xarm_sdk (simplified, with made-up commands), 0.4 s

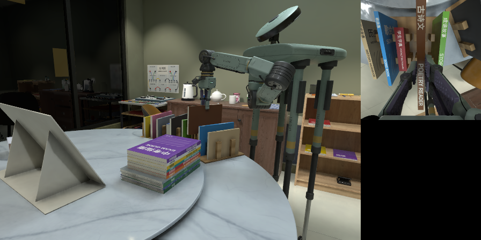R 557 -42 207, 0 -1 -100, 4 -100 1, 13. Base. Camera 1203 956 379, -44 -88 -21, -90 45 1
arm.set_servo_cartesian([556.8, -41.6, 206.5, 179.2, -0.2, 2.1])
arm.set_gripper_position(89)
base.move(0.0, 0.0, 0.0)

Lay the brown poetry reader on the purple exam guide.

arm.set_servo_cartesian([575.1, 11.9, 228.7, 164.8, -3.2, 6.8])
arm.set_gripper_position(0)
base.move(0.0, 0.1, 0.0)
